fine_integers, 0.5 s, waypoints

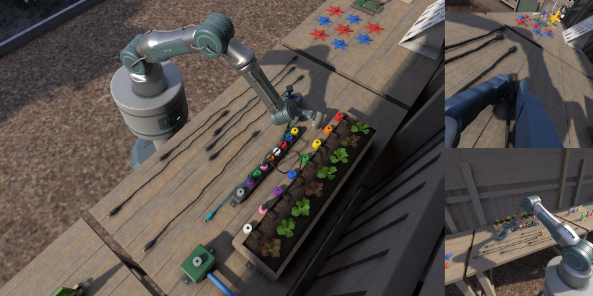R 563 436 21, -23 84 -49, 93 33 14, 19. Base. Camera 944 -373 987, -38 34 -86, 68 73 -1
56332,43598,2148,-12011,-18612,-8646,1940,0,0,0

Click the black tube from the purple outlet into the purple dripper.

56333,43599,1611,-12032,-18679,-8631,924,1,-1,0
